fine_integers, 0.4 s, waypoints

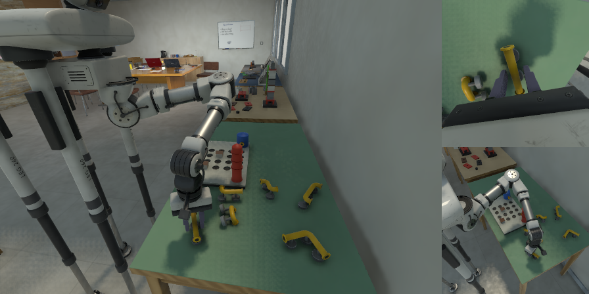R 522 -249 39, 0 0 -100, -95 -31 0, 34. Base. Camera 664 -664 538, -11 87 -47, 99 10 -3
52220,-24923,3921,25434,-18363,-6,3400,0,0,0

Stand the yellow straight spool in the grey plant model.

52301,-24925,3815,25437,-18358,16,0,-4,-1,0
